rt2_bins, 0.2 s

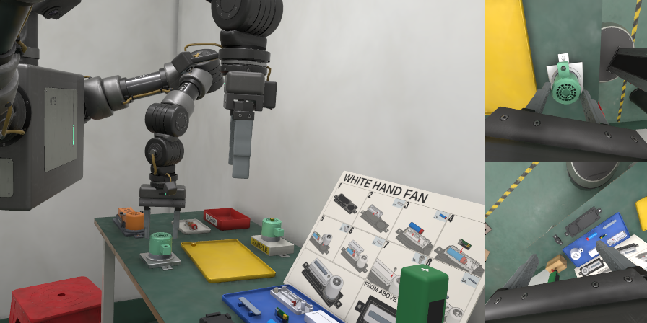R 496 -394 330, 0 0 -100, 0 100 0, 110. L 347 96 74, 0 0 -100, -100 -6 0, 58. Camera 455 -1014 414, 8 99 -13, 100 -7 6

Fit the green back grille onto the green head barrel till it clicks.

0 128 128 128 128 128 128 0 128 128 128 128 128 128 106
